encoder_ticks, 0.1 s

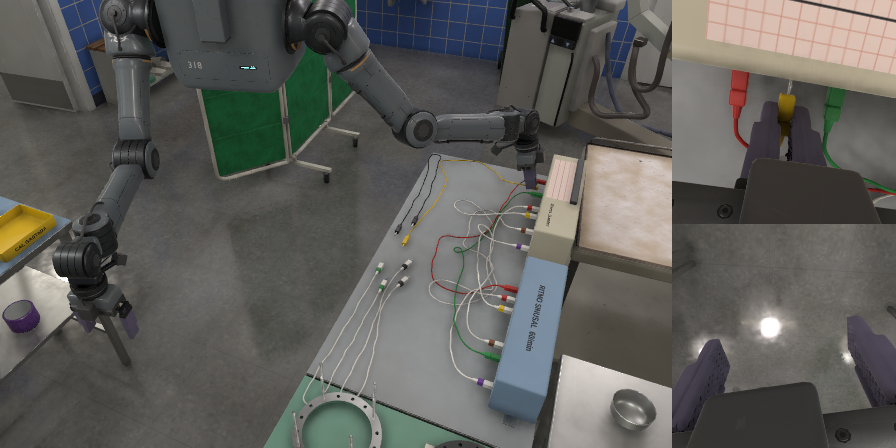R joints 29 -5 -10 67 3 -96 8, 585 -149 101, 0 0 -100, 0 -100 0, 94. L joints -4 34 129 55 14 -73 -62, -176 813 52, 7 29 -96, 97 -24 0, 11. Torso joints 591. Base. Camera 1196 503 996, -75 -17 -65, -19 98 -3
2372,1992,1939,2812,2085,955,2134,94,2001,2433,3512,2670,2208,1223,1340,11,591,0,0,2048

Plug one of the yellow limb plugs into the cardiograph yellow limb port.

2372,1992,1939,2812,2085,955,2134,94,1995,2445,3513,2650,2207,1232,1344,0,591,0,0,2048
